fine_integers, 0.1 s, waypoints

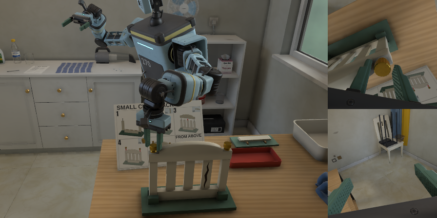R 451 -261 539, 81 51 -29, 55 -83 9, 110. L 472 628 268, -1 1 -100, 44 -90 -1, 37. Base. Camera 912 1336 812, -51 -75 -43, -83 55 3
45060,-26123,53946,-21993,-7463,-16811,11000,47156,62799,26808,-30509,-7100,134,3708,0,0,0

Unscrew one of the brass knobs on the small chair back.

45087,-26124,53993,-22032,-7458,-16785,11000,47218,62808,26779,-30747,-6070,123,1608,-17,-2,1
